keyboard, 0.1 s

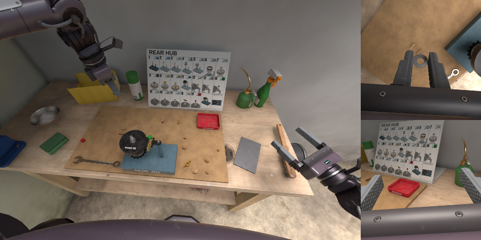R 359 408 257, -44 0 90, 90 0 44, 110. L -246 355 436, 13 99 9, 53 1 -85, 21. Base. Camera 622, 0 78 63, 100 0 0

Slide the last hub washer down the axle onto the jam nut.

L> d9 f3 s23 x6
